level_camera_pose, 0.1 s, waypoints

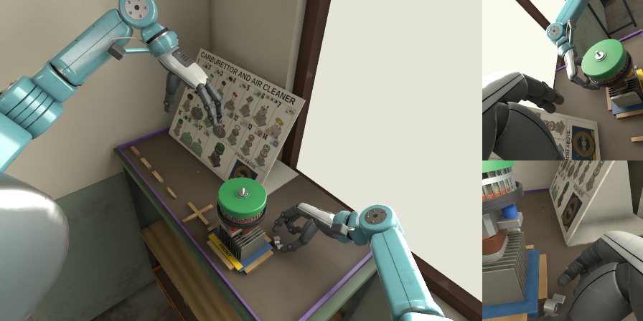R 115 584 425, -69 71 -17, -24 0 97, 27, tips 15 18 125, 15 75 125, 6 43 74. L -96 355 580, 0 100 1, -94 0 35, 96, tips 15 12 123, 24 -106 124, 6 -106 125. Base. Camera 620, 2 64 77, 100 -4 0
R529646356431571483476500597027t500500500i500500500m500500500 L476589395500600501406500535096t500500500i500500500m500500500 B500500500

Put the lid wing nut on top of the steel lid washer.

R528649356431571483476500597023t500504500i500497500 L476589395500600500406500534096m500501500
